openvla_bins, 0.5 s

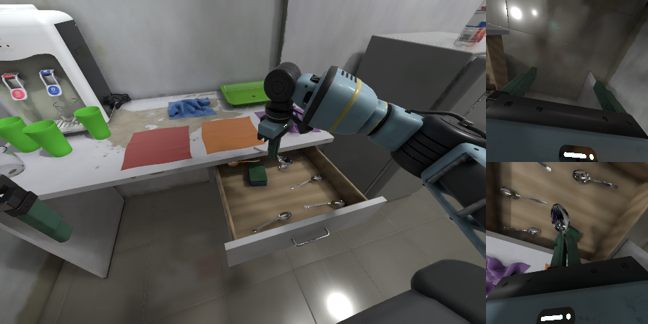R 92 -26 529, 1 73 68, -64 53 -56, 5. L -306 107 224, 0 73 68, -96 20 -22, 110. Base. Head -17 43. Camera 514, 0 -73 -68

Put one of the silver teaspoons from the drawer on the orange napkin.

131 117 135 127 79 82 0 128 128 128 128 128 128 255 128 128 128 128 128
